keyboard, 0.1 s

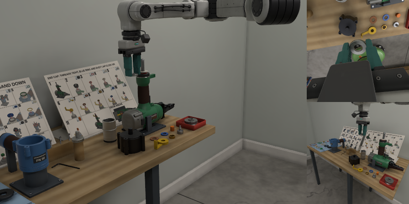R -85 265 1323, 0 100 0, 66 0 75, 34. Camera 555, -1 28 96, 100 3 0

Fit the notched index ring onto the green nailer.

> d4 r11 w21 x33
